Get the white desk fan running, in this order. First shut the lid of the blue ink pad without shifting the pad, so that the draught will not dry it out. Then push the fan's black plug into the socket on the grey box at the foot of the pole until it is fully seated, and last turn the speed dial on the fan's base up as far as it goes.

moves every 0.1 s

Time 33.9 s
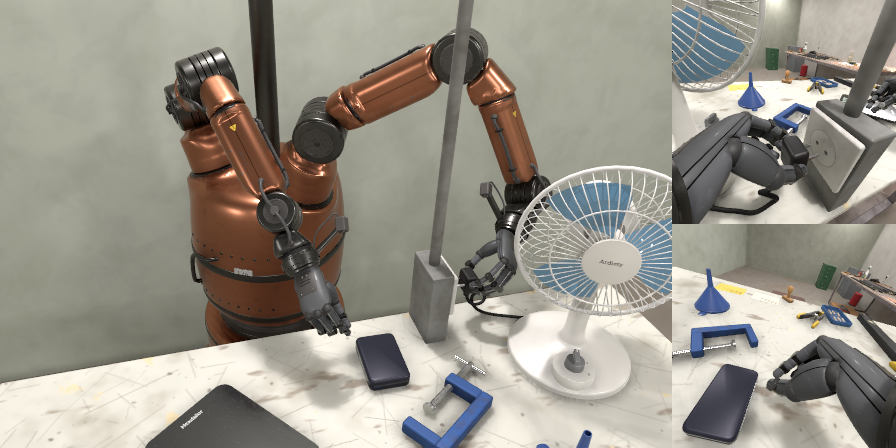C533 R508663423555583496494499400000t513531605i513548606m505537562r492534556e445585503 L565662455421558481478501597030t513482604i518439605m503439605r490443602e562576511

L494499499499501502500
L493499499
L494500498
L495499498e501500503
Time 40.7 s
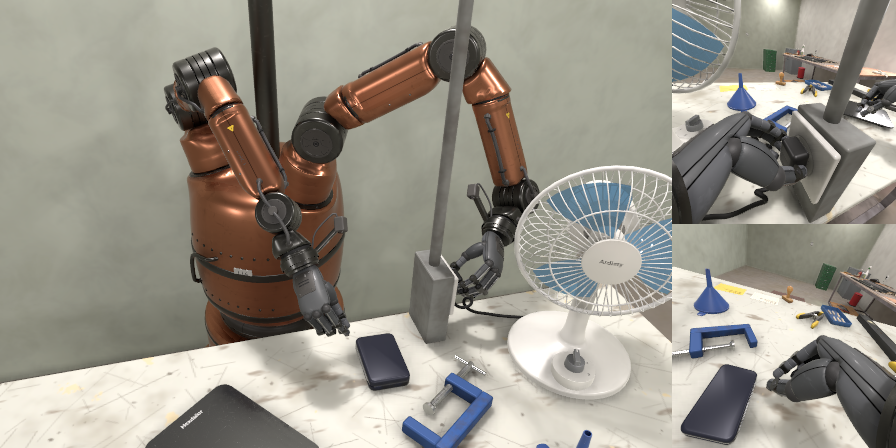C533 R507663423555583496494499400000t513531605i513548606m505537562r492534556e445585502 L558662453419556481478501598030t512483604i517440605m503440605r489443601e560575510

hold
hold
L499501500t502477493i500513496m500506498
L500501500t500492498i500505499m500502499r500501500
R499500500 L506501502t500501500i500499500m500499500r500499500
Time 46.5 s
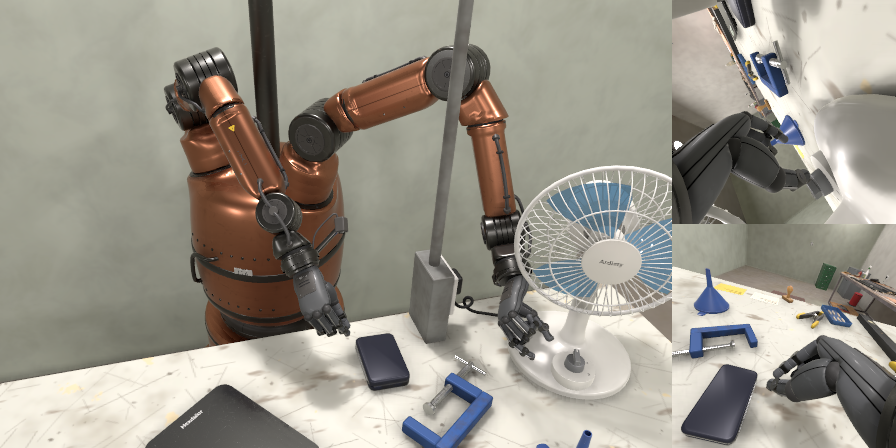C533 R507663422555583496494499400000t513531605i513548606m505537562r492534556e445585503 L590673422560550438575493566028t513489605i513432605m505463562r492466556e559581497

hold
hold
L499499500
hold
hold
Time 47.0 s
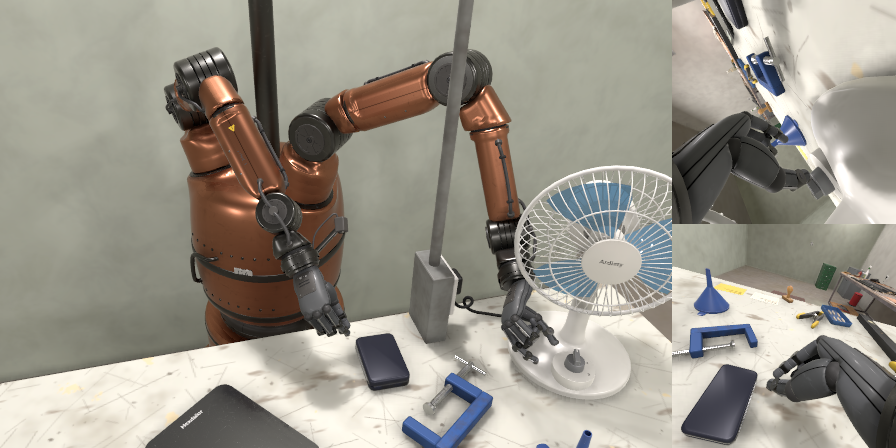C533 R507663422555583496494500400000t513531605i513548606m505537562r492534556e445585503 L590673421559549436576492564028t513489605i513432605m505463562r492466556e560582496

L504501499500493500500t500499500i500501500
L508502497500486500500
L509503496500483500500
L510503497500482500500
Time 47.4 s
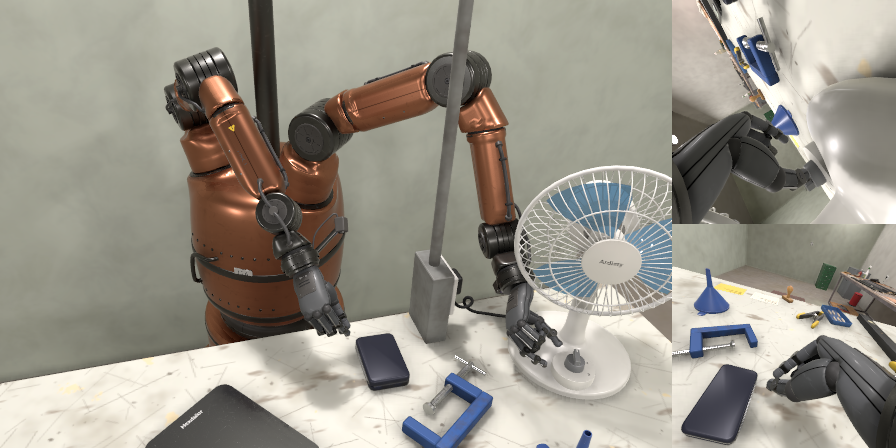C533 R507663422555583496494500400000t513531605i513548606m505537562r492534556e445585503 L593674420569548446565492576027t513488605i513433605m505463562r492466556e559582494

L509503497500482500500
L510503497500482500500
L510503496500483500500t500494499i500505500r500500499e495504489
L511504495500484500500t500495500i500504500r499500500
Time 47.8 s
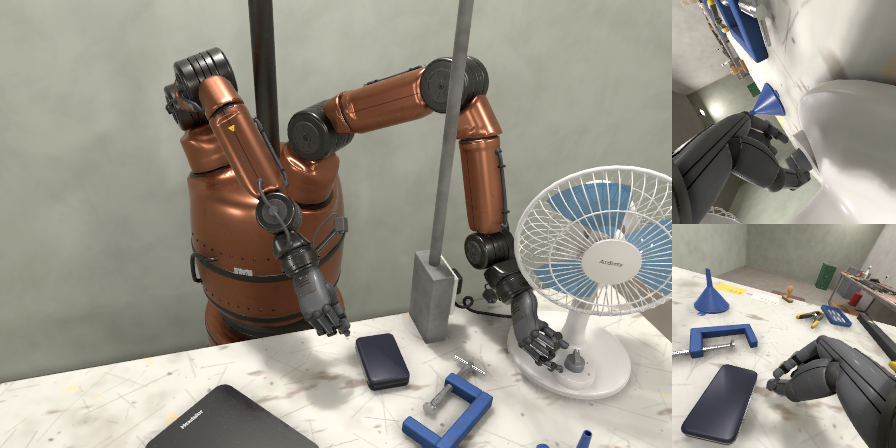C533 R507663422555583496494500400000t513531605i513548606m505537562r492534556e445585503 L598676419581548466543492590026t513487604i513434605m505463562r492466556e556583489

L510504494500487500500t500497500i500504500
L509503494500490500500t500490499i501510499m500500499r500500499
L506501496t500497500i500504500m500500501r501500500
L502500499500498500500t499497500i499504500m500500501
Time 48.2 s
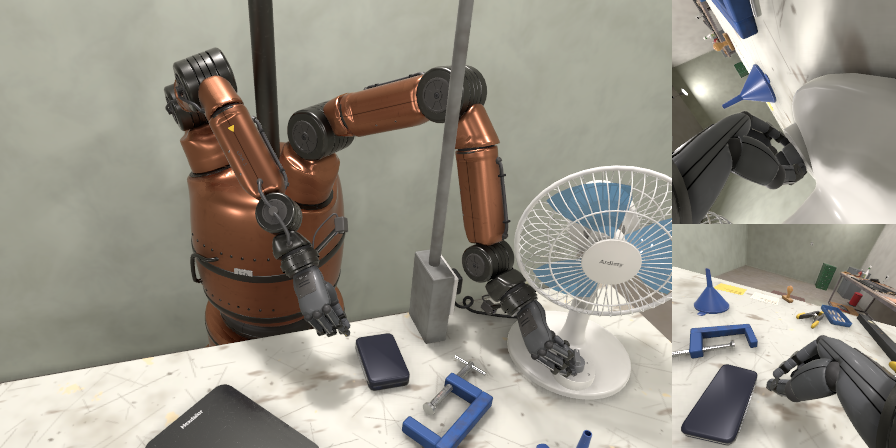C533 R507663422555583496494500400000t513531605i513548606m505537562r492534556e445585503 L602677417585549478529492595016t513481604i513441605m505464562r492466555e554585485

Lt500494499i500505499m500499500
Lt501482495i502516495m500500497r500500498
Lt502480494i503518494
L501499500500501500500t500488497i501510498m500500497r499500497
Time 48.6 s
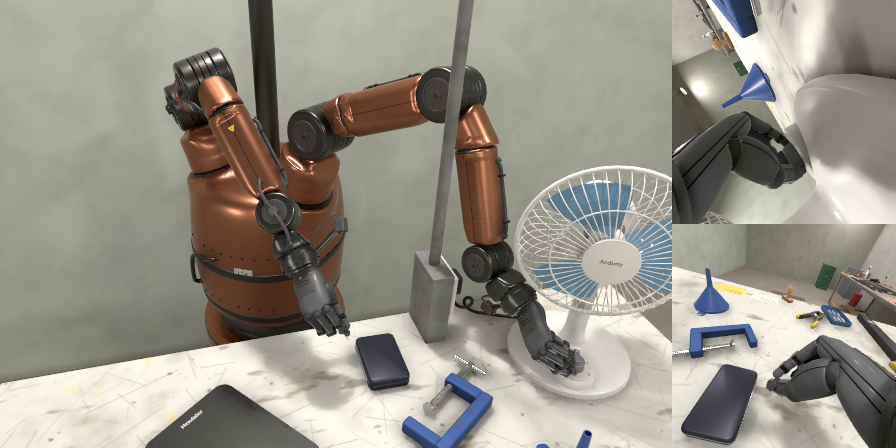C533 R507663422555583496494499400000t513531605i513548606m505537562r492534556e445585503 L602677417585549478529492595014t513479604i513442605m505463560r492466554e554585485

L501500501500508500500m500500497
L502500502499515500500t500488497i501511497r500500498
L502499502499518500500t500484496i502515496m500500497r500500498
L503499502500519500500t501482495i503518495r500500498
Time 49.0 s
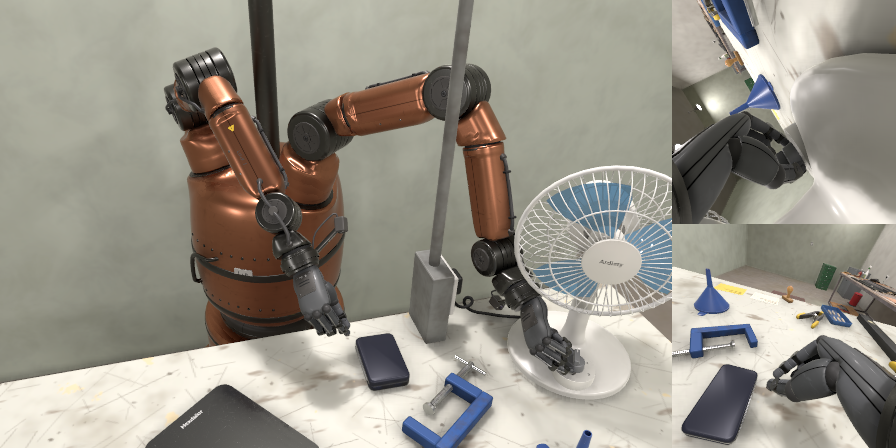C533 R507663423555583496494499400000t513531605i513548606m505537562r492534556e445585503 L602677417580548464545493589014t514479604i513442605m505463557r492466551e558586490

L503499501500519500500t501479493i503521493m500500497r500500498
L503499501500519500500t501476492i503523492r500499498
L503500502500519500500t501474490i503525489m500500498r500499498
L502500502500518499500t500480493i502520493
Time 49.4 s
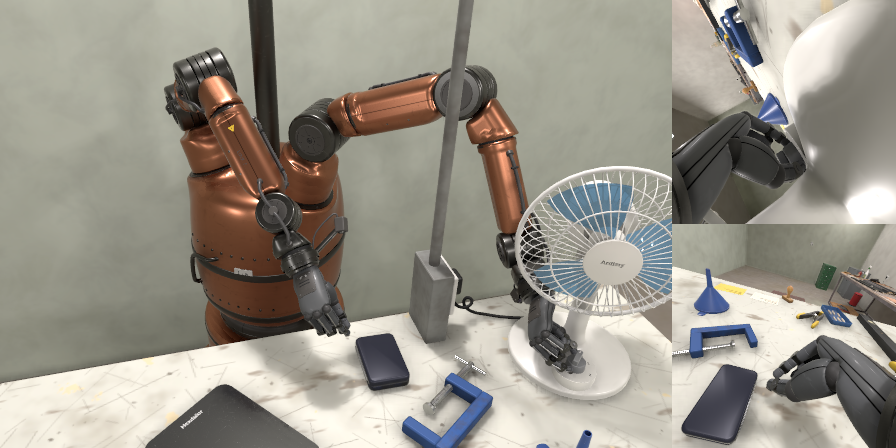C533 R507663423555583496494499400000t513531605i513548606m505537562r492534556e445585503 L602677417567549444567493573013t514479604i514442605m505463554r492466549e563589496

L502500501500513500500t500493498i500507498m500500501r500501500
L501501501500507500500t499501500i499499500r500501501e505505505
Lt500503500i500496500
Lt500503500i500495501r500500501
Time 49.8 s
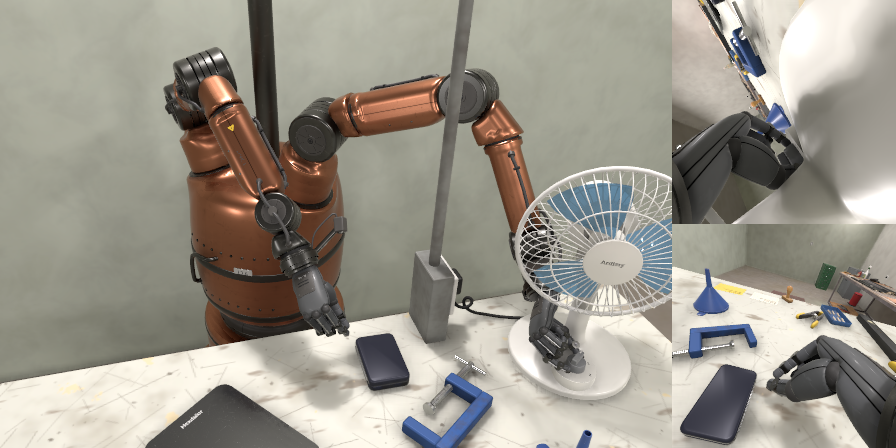C533 R507663422555583496494499400000t513531605i513548606m505537562r492534556e445585503 L602677417560548436576492565017t515482604i514442605m505463555r492466549e565591498

Li500496500
Li500498500
hold
L502500501500497500500
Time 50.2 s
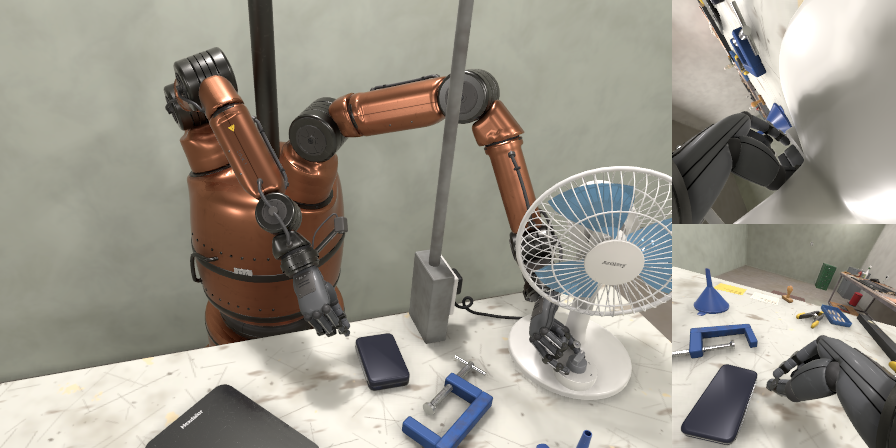C533 R507663422555583496494500400000t513531605i513548606m505537562r492534556e445585503 L602677417560548436576492565021t514484605i514438605m505463555r492466550e565591498

L501500500500490500500
L499500499500484501500t500500499
L497500498500481501500
L497500497500481500500t499501500m500500501r500500501
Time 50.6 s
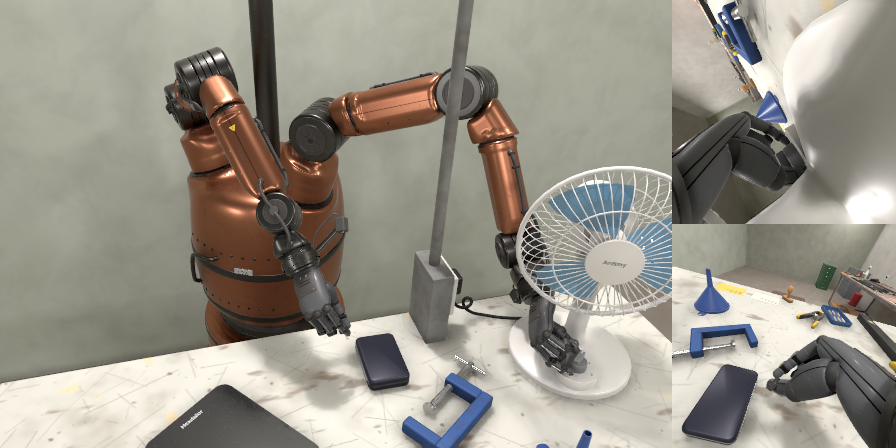C533 R507663423555583496494499400000t513531605i513548606m505537562r492534556e445585503 L603677417572549450561493579020t514484604i514438605m505463555r492466550e563588496

L498500498500481500500i499499500m500500502r500500502
L498500498500481500500t498496501i499503501m500500507r500500506
L498500498500481500500i499503500r500500505
L499500499500484500500i499505500
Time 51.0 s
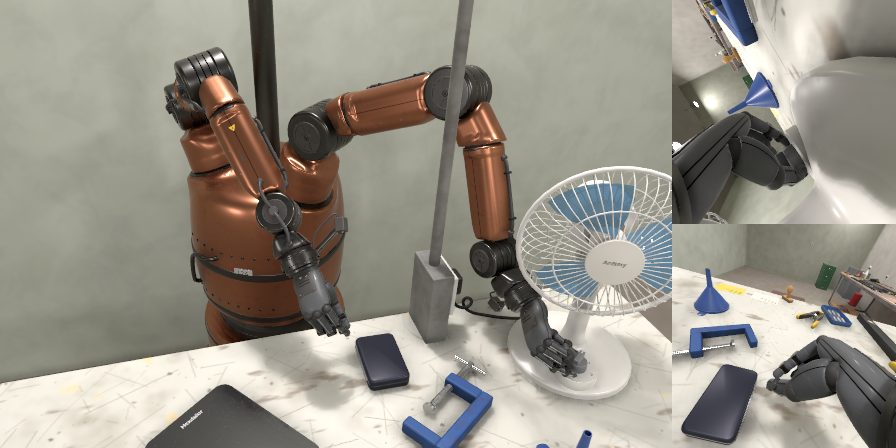C533 R507663422555583496494499400000t513531605i513548606m505537562r492534556e445585503 L602677417583548471536492593018t513482605i513440606m505464561r492467554e557586488

L499499500500491500500t500499500i500502500
L500499500t501490498i501511498m500500499r500500499
Lt502479493i503521493m500500497r500500497
L501500501500503500500t502473490i504526489
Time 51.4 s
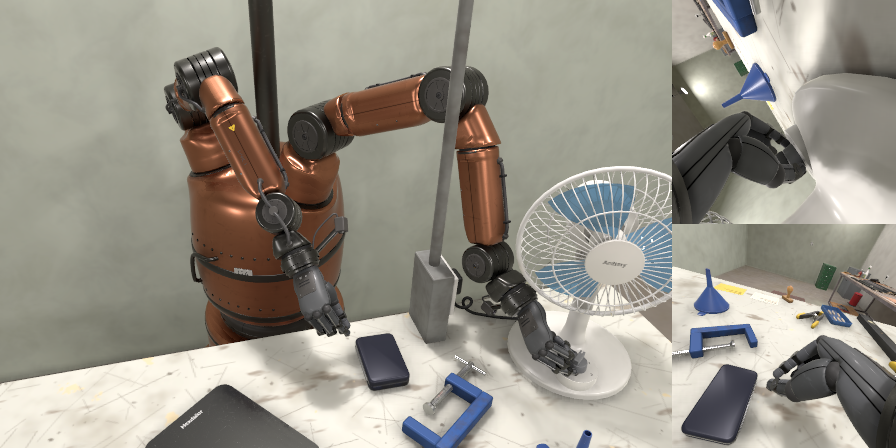C533 R507663422555583496494499400000t513531605i513548606m505537562r492534556e445585503 L602677417585548478529492595014t513479604i512443605m505463561r491466554e555586486

L501499501500510500500t502477492i504523491m500500497
L501500502500516500500t501477492m500500497r500500498
L501502503501519500500t500475491i500524491r500500498
L502500502500519500500t501476492i502522492m500500497r500500498
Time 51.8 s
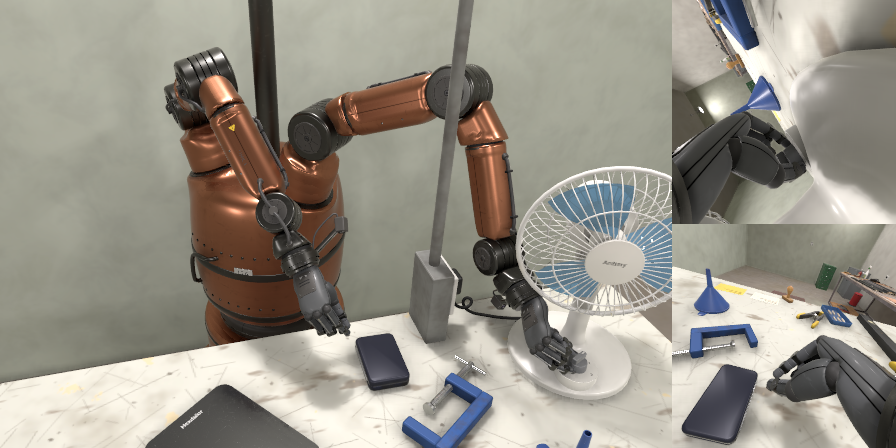C533 R507663423555583496494499400000t513531605i513548606m505537562r492534556e445585503 L602677417579548462547492588013t513479604i513444605m505463557r491466551e560586491

L503499502500519500500t501478493i503520493r500500498e516509521
L503499501500519500500t501482495i503516495m500500498r500500498
L503499501500519500500t500485496i502513496m500500498r500499498
L503499501500516500500t500491498i501508498m500500499r500500499
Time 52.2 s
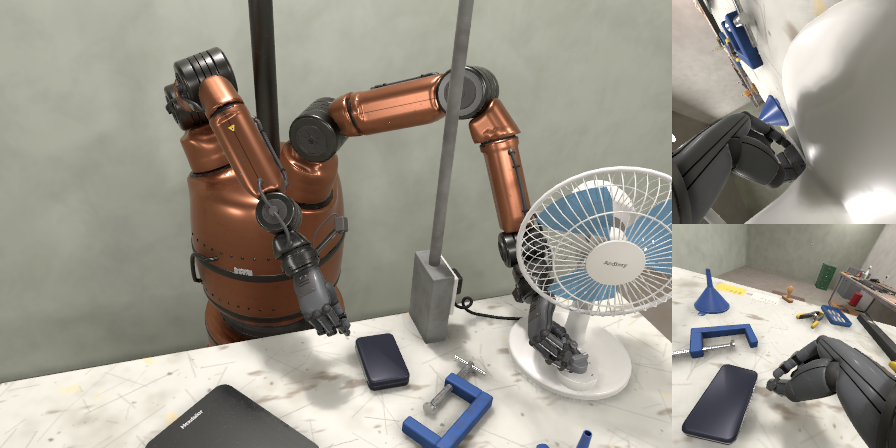C533 R507663423555583496494499400000t513531605i513548606m505537562r492534556e445585503 L602677417565548442569492572013t513480605i513444605m505463555r491466549e565590499

L502499500500510500500t500499500i500501500m500500501r500500501
L501500500500505500500t500501500i500498500
Lt500503500i500496500
Lt500506499i500493500m500500502r500500502
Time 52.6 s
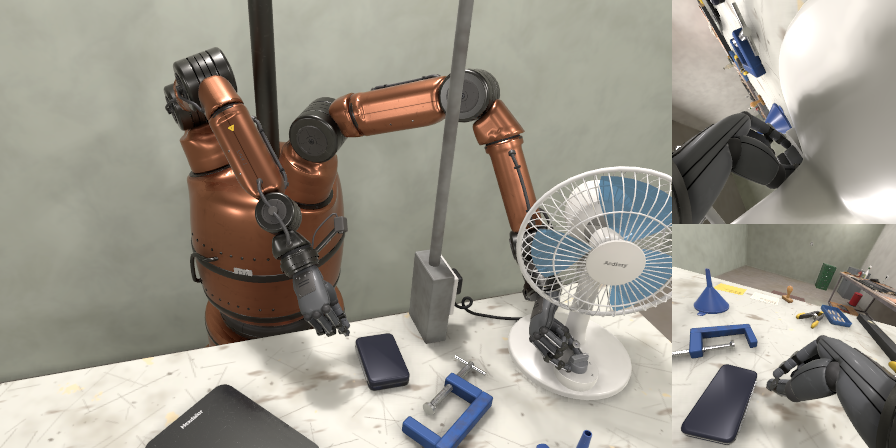C533 R507663422555583496494499400000t513531605i513548606m505537562r492534556e445585503 L602677418560549436576492565017t514482605i513442605m505463555r492466550e566591499

L502500500t499505499m500500504r500500503
Lm500500505r500500504
Lm500500505r500500504
L502499501499495500500t498503500
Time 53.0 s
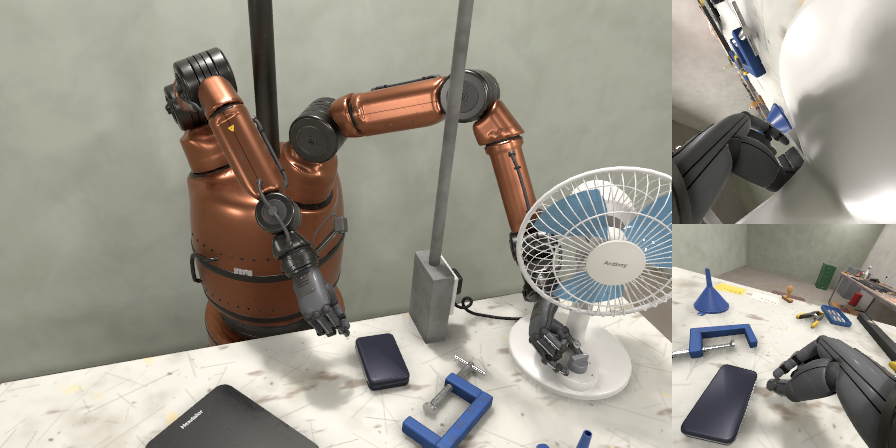C533 R507663422555583496494500400000t513531605i513548606m505537562r492534556e445585503 L602677417560549436576492565022t514485604i513436605m505464560r492466554e566591499

L502499500499488500500
L500500499500483501500t498503500
L498500499500481501500
L497500498500481500500
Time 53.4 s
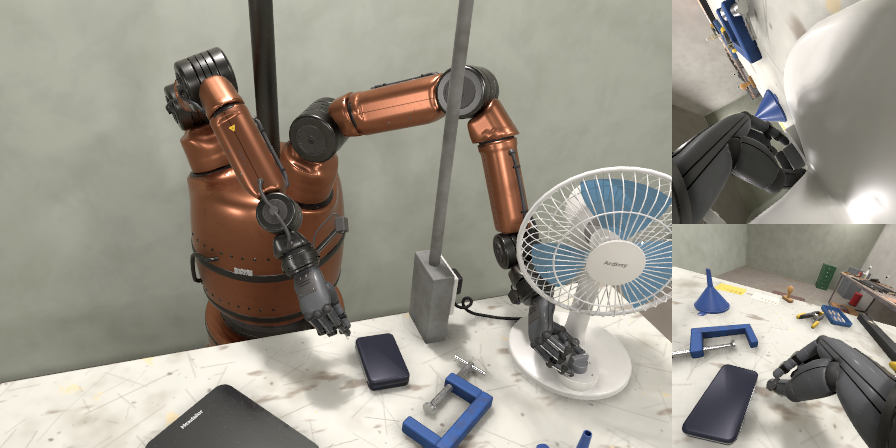C533 R507663423555583496494499400000t513531605i513548606m505537562r492534556e445585503 L603677417573548451559493580025t512487604i513436605m505464562r491466555e564588497

L497500498500481500500t501498500i500502500
L498499497500481500500t501489500i500504500
L498500498501480500500i500504500
L499500499501486500500t501495500i500504500
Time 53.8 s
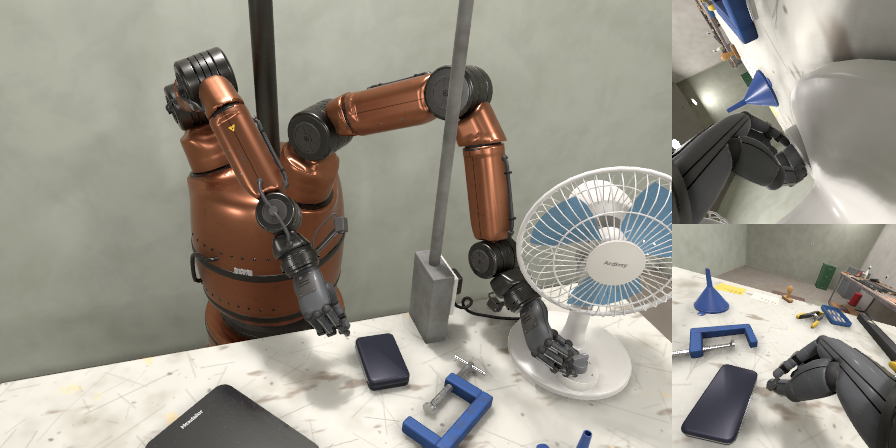C533 R507663422555583496494499400000t513531605i513548606m505537562r492534556e445585503 L602677417583548474534492594017t512481604i513439605m505464562r491466555e558586488

L499500500500494500500t500502500i500504500
Lt500499500i500501500
Lt501489498i501510498m500500499r500500499
L501499501500505500500t502479494i503519494m500500497r500500497
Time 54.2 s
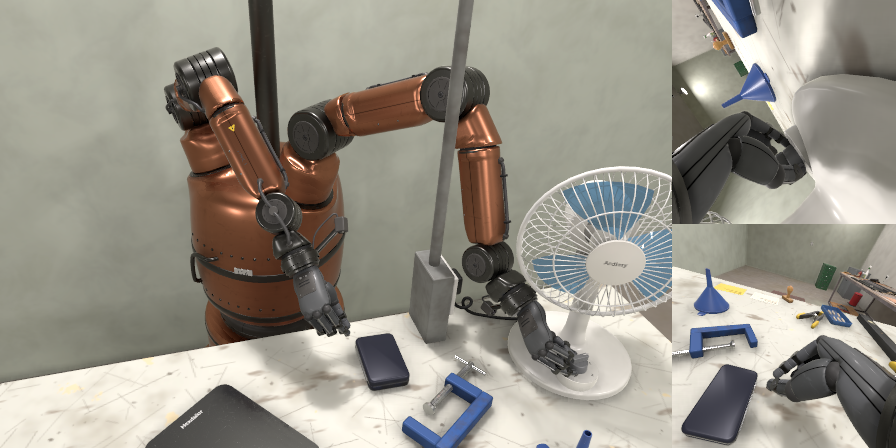C533 R507663422555583496494499400000t513531605i513548606m505537562r492534556e445585503 L602677417585548478529492595014t513479604i513442605m505464562r491466555e556586487

L502499502500513500500t502477492i503522492
L502499503500517500500t502476492i503522492m500500497
L502499502500518500500t501476492i503523492m500500497r500500498e516506523
L503499501499519500500t501478492i504522492r500500498
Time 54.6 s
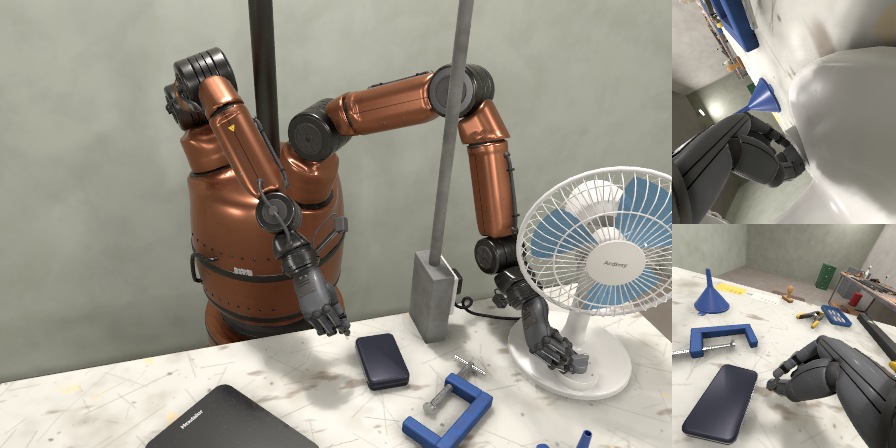C533 R507663423555583497494500400000t513531605i513548606m505537562r492534556e445585503 L602677417578549461549492587011t514477604i513444605m506463558r492466552e561587494

L503499501499519500500t501479493i503520493m500500497r500500498
L503499501500519500500t500482494i501516494r500500498
L503500501500519500500t499485496i500514496m500500498
L502499500500515500500t500493499i502506499m500500501
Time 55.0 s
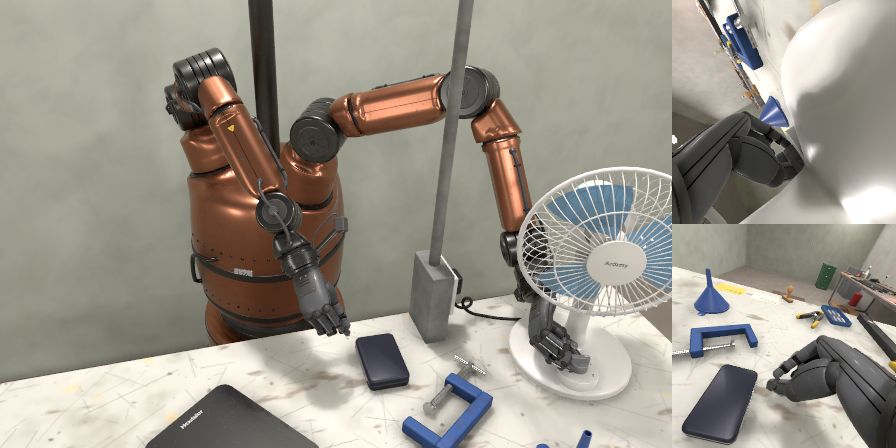C533 R507663423555583496494499400000t513531605i513548606m505537562r492534556e445585503 L602677418564549441571492570012t513478604i512444605m506463555r492466550e567591501

L501499500500509500500t501500500i502500500r500500501
L501499500500504500500t501502500i501497500
L501500500t500503499i501495500
Lt499506499i500493500m500500502r500500502
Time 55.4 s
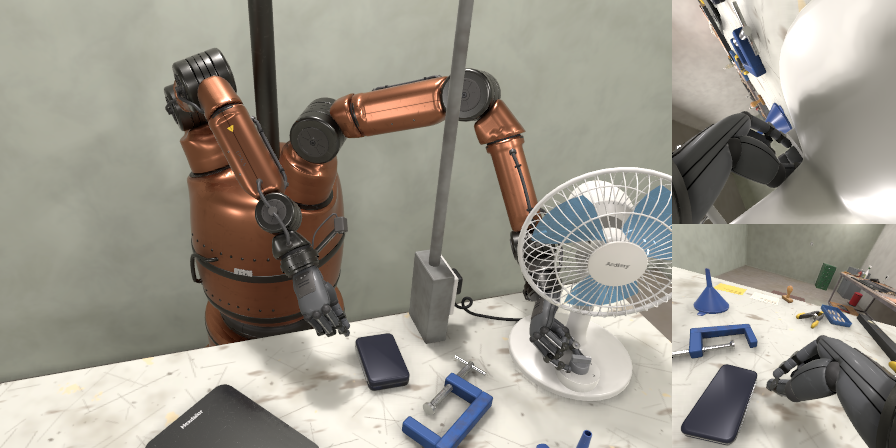C533 R507663422555583496494500400000t513531605i513548606m505537562r492534556e445585503 L602677417560549436576492565016t515481605i514441605m505463556r492466550e567592501

Lt498506499i499495500m500500504r500500503
Lt498506499i499495500m500500505r500500504
L502500501500500500500t497505500i498497501
L502499500499493500500r500500502
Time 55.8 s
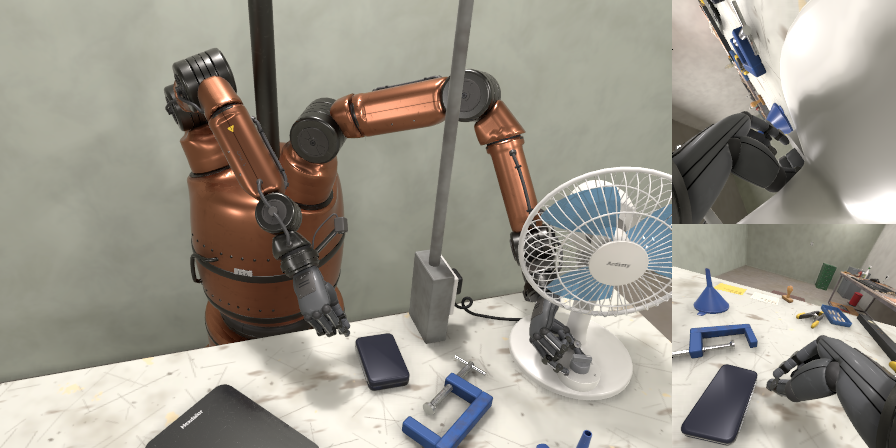C533 R507663422555583497494500400000t513531605i513548606m505537562r492534556e445585502 L602677417560549436576492565023t514485604i513436605m505464561r492466554e567592501

L500499500499485500500i498498500m500500501
L498500499500482500500i500501500
L497500498501482500500
L498500498500481500500t501499500i501501500
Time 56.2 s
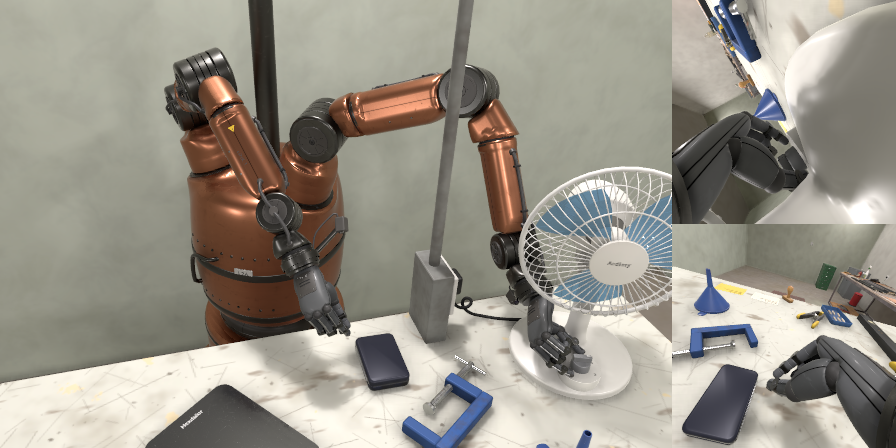C533 R507663423555583496494499400000t513531605i513548606m505537562r492534556e445585503 L602677417574548452558492581026t511488604i512435606m505464562r492466555e565589498

L498500498500480500500t501493500i500507500
L498499498500480500500t501489500
L499499498500482500500t501493500i500506500
L499500499500488501500t500496500i500504500
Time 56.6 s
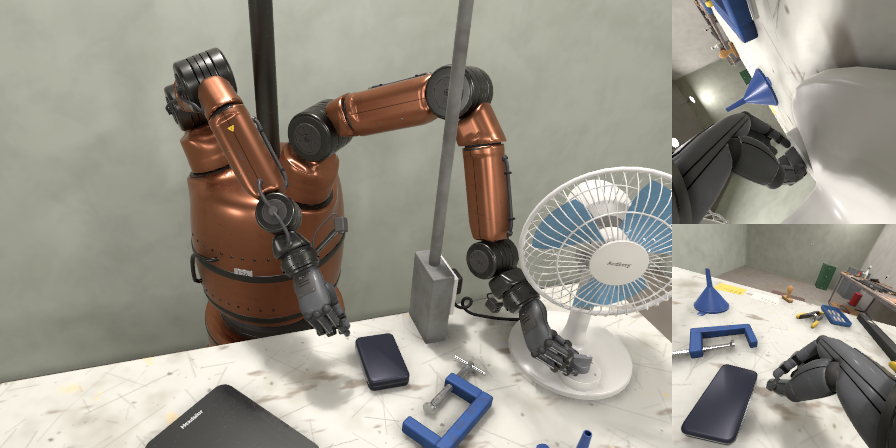C533 R507663422555583496494500400000t513531605i513548606m505537562r492534556e445585503 L602677417584548475533492594015t513480604i512441606m506464562r492466555e558587489

Lt500501500
L500500501500499500500t500494499i501508498
L501499501500501500500t501487497i502515496m500500498r500500498
L501499501500508500500t501486496i502516495m500500497
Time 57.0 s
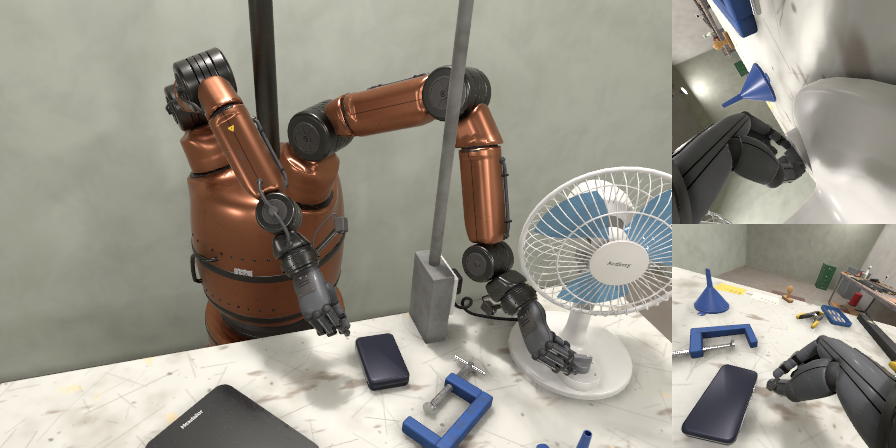C533 R507663422555583496494500400000t513531605i513548606m505537562r492534556e445585503 L602677417584549478530492595011t513478604i513445605m506464562r492466555e558586488

L502499502500515500500t500494499i501509498r500500497
L502499503500518500500t500495499i501506499m500500497
L503500502500518500500i501505499m500500497r500500498
L503500502499518500500t499495499i501504499r500500498
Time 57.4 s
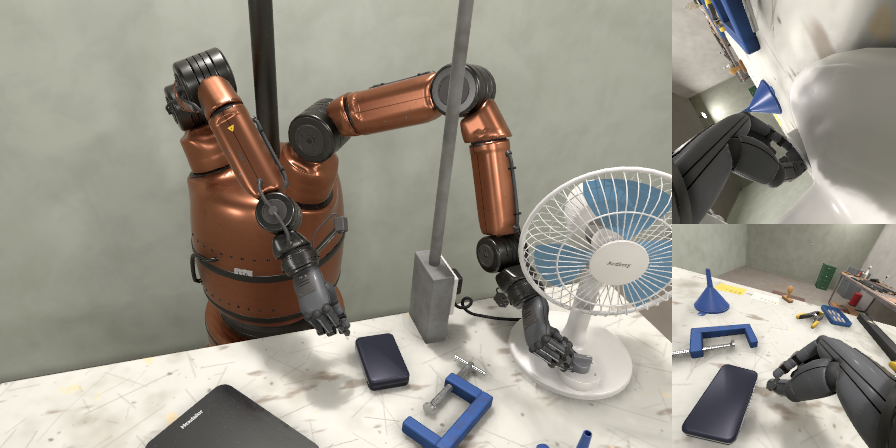C533 R507663423555583496494499400000t513531605i513548606m505537562r492534556e445585503 L602677417577549459551492586010t514478604i513447605m506463558r492466552e562588496

L504499502499519500500t498497499i500502499m500500498e516511523
L504499501500519500500t498498500i500501500r500499499e515513521
L504500501500518499500t499499500m500499500
L502500500500513499500i500501500m500500501
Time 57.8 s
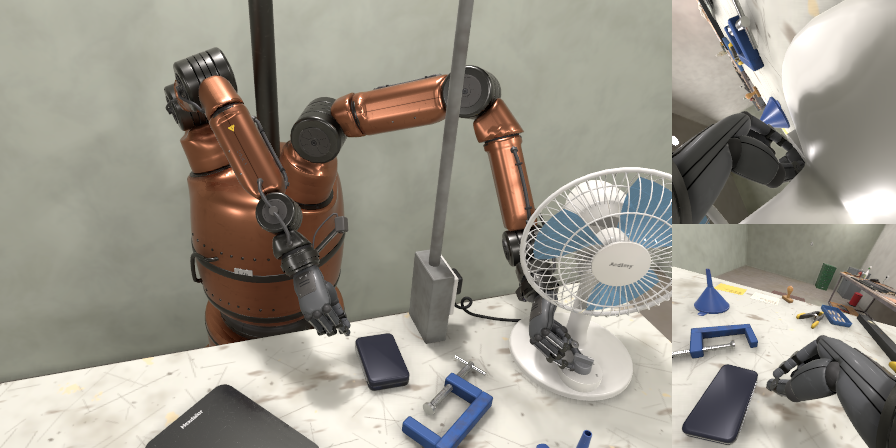C533 R507663423555583496494499400000t513531605i513548606m505537562r492534556e445585503 L602677418563548440572492569011t514479604i513447605m506463556r492465550e568592503

L501500500500507500500t500501500i500499500r500501501
Lt500502500i500497500
L501500499t500504499i500494500
L501500499500501500500t499508499i500490500m500500502r500500502
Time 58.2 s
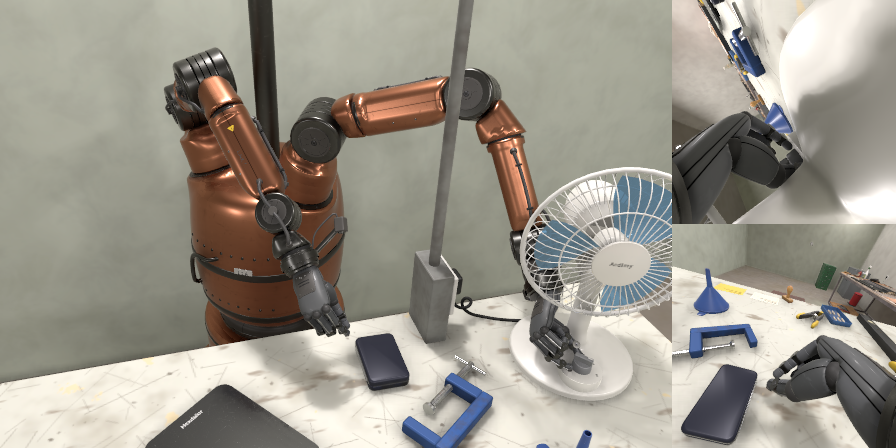C533 R507663422555583496494500400000t513531605i513548606m505537562r492534556e445585503 L602677417560548436576492565015t514481605i513445605m506463557r492466551e568593504

Lt499508499r500500503
Lt498508500m500500504r500500503
Lm500500504r500500503
Lt498506500
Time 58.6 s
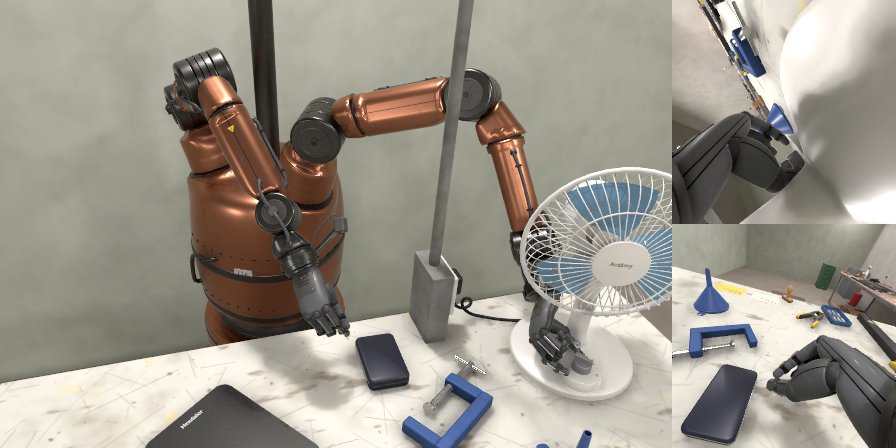C533 R507663422555583496494500400000t513531605i513548606m505537562r492534556e445585503 L602677417560548436576492565023t514486604i513437605m506464561r492466554e568593503

Lt498506500
Lt498506500
Lt497506500
hold
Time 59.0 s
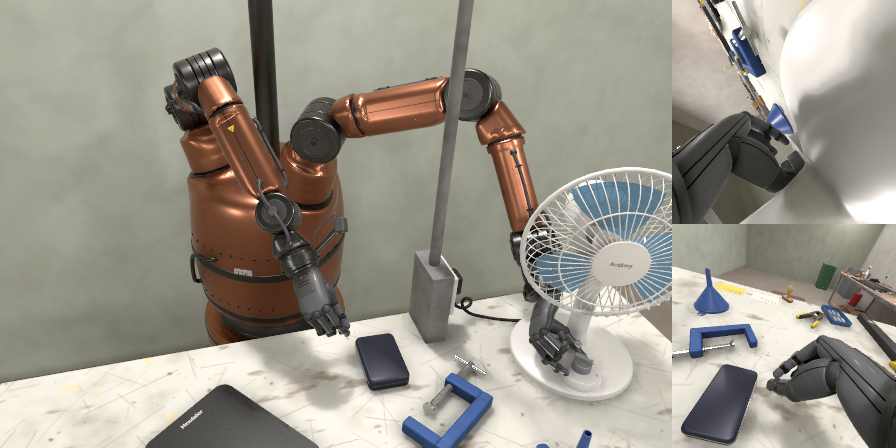C533 R507663422555583497494500400000t513531605i513548606m505537562r492534556e445585503 L602677417560548436576492565025t513488604i513437605m506464562r492466555e568593503

Lt498504500
hold
hold
Lt500503500
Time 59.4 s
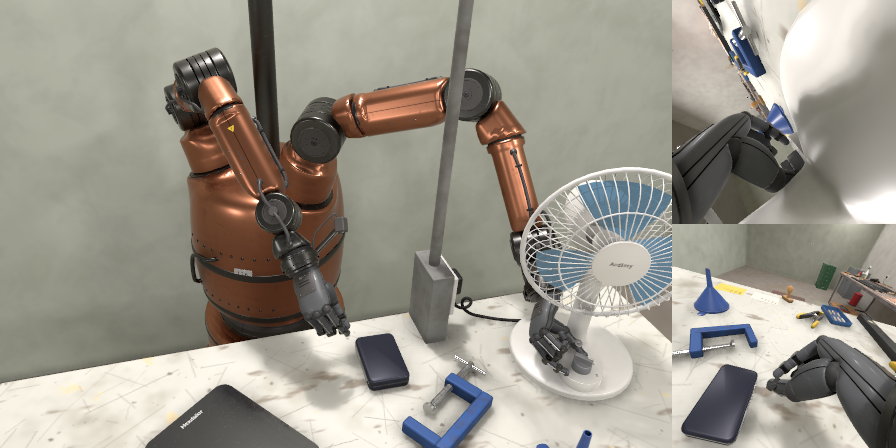C533 R507663422555583497494500400000t513531605i513548606m505537562r492534556e445585503 L602677417560548436576492565026t511488605i513437605m506464562r492466555e568593503

hold
Lt501503499
hold
L503500503
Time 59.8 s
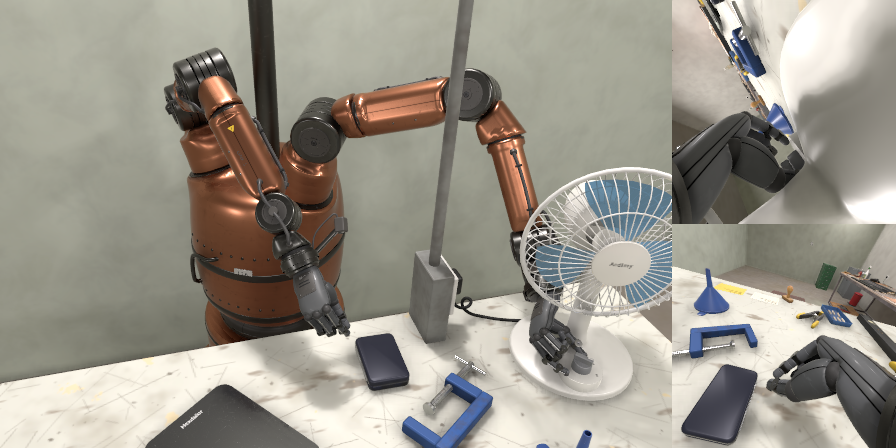C533 R507663422555583497494500400000t513531605i513548606m505537562r492534556e445585503 L602677417560548436576492564025t512487604i513437605m506464562r492466555e568593503

Lt501504500
hold
hold
L503500503t501503500
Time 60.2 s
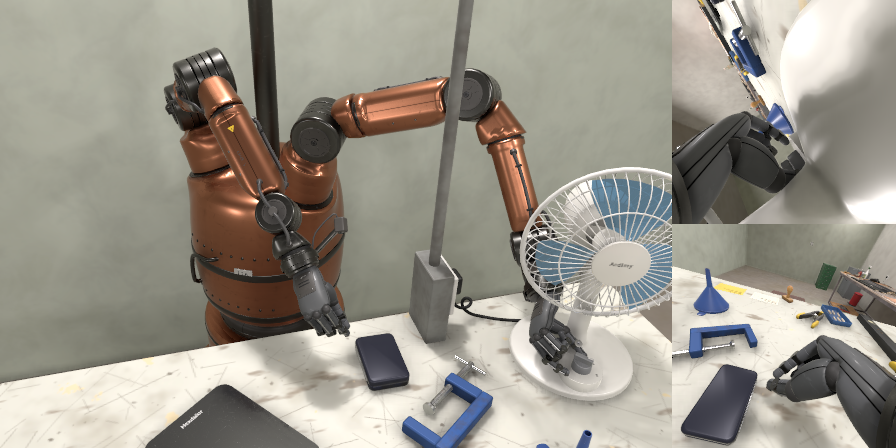C533 R507663422555583496494500400000t513531605i513548606m505537562r492534556e445585503 L602677417560548436576492564025t512488604i513437605m506464562r492466555e568593503

hold
hold
Lt501503500
hold
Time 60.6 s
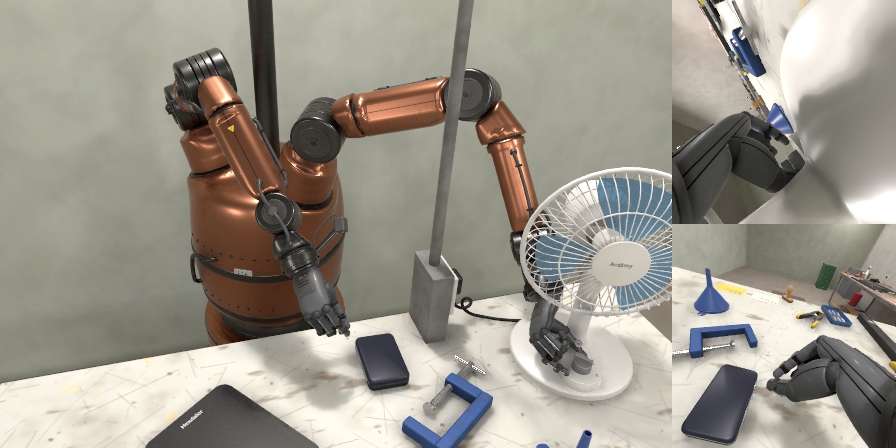C533 R507663422555583497494500400000t513531605i513548606m505537562r492534556e445585503 L602677417560548436576492565025t512487604i513437605m506464562r492466555e568593503

hold
L503500503t502503500
hold
hold
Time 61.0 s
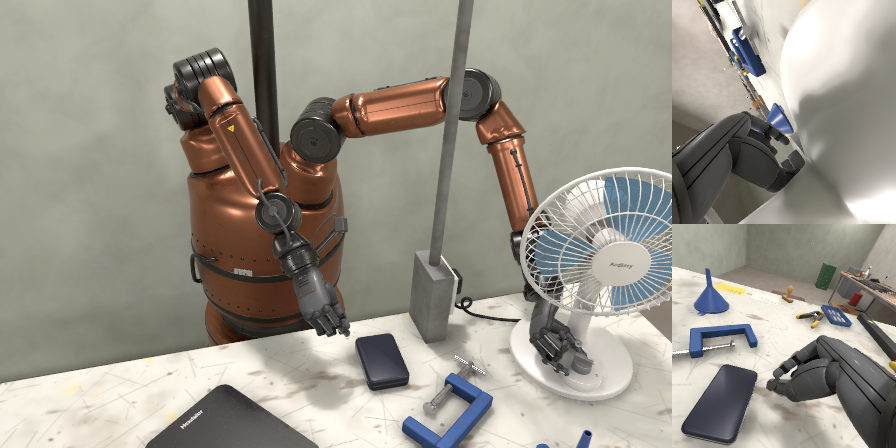C533 R507663422555583497494500400000t513531605i513548606m505537562r492534556e445585503 L602677417560548436576492564025t513487604i513437605m506464562r492466555e568593503

hold
hold
hold
Lt501504500
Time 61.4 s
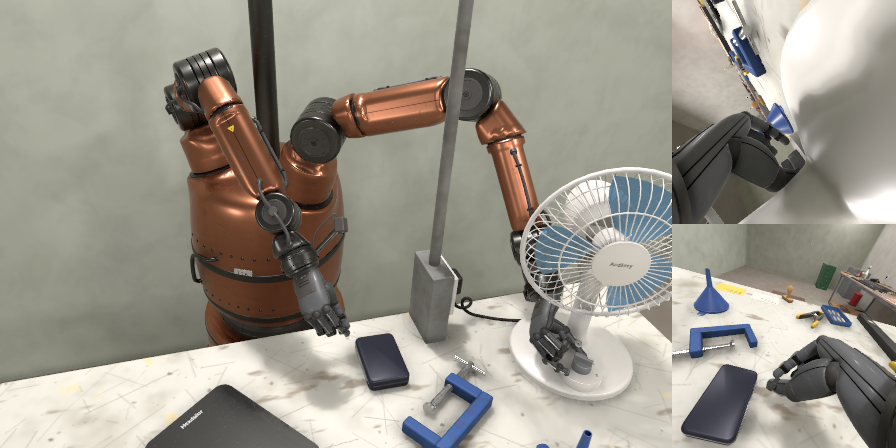C533 R507663422555583496494500400000t513531605i513548606m505537562r492534556e445585503 L602677417560548436576492564025t513487604i513437605m506464562r492466555e568593503

Lt500504500
hold
Lt500503500
hold
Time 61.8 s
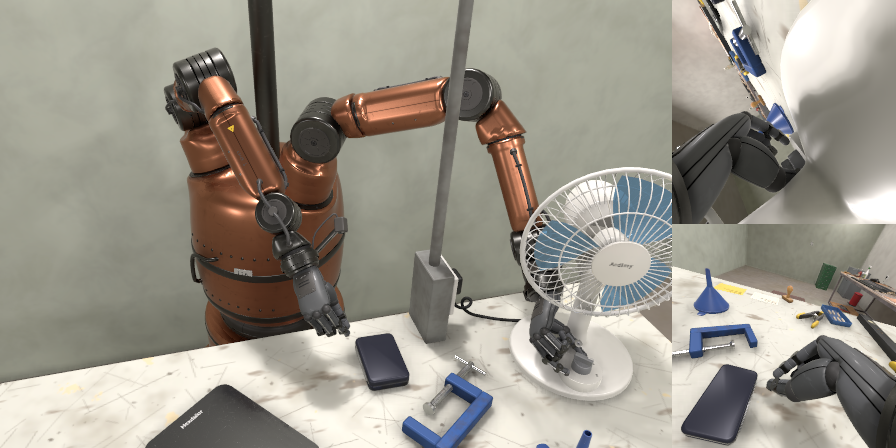C533 R507663422555583497494500400000t513531605i513548606m505537562r492534556e445585503 L602677417560548436576492564025t513487605i513437605m506464562r492466555e568593503

hold
hold
hold
hold
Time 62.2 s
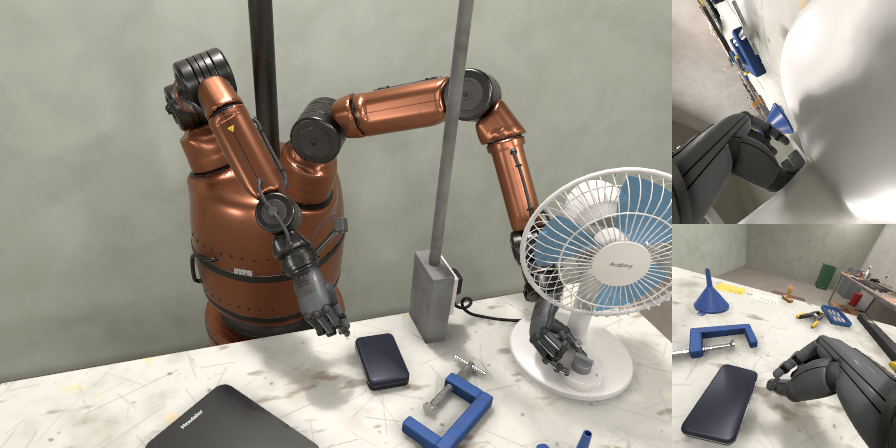C533 R507663422555583496494500400000t513531605i513548606m505537562r492534556e445585503 L602677417560548436576492564025t513487605i513437605m506464562r492466555e568593503

hold
hold
hold
hold
